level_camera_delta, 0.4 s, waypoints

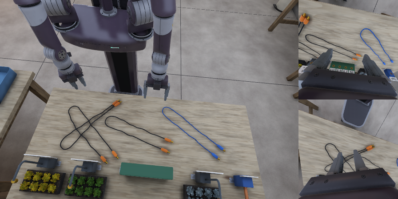R -337 715 443, 10 99 -5, 91 -7 40, 34. L 60 709 380, -4 94 -34, 99 0 -11, 94. Base. Camera 891, 4 89 45, 100 -4 0

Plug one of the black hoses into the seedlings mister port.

R548528478485422495500 L500500500 B500500500
